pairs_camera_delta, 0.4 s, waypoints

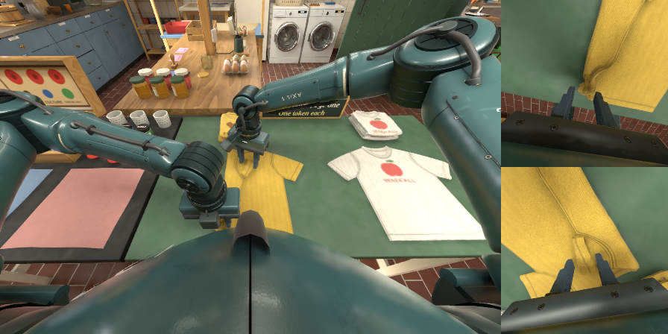R -6 -17 552, 0 65 76, -91 -32 27, 40. L -77 135 407, -1 64 77, 100 -1 2, 36. Base. Head 0 50. Camera 456, 0 -64 -77

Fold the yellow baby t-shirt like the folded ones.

R: position x=+0 y=+12 z=+15 rotation rx=+0.1 ry=+0.0 rz=+0.0 | L: position x=+1 y=+18 z=+19 rotation rx=+0.0 ry=+0.0 rz=+0.0 | base forward=+0 left=+0 turn_left=+0.0
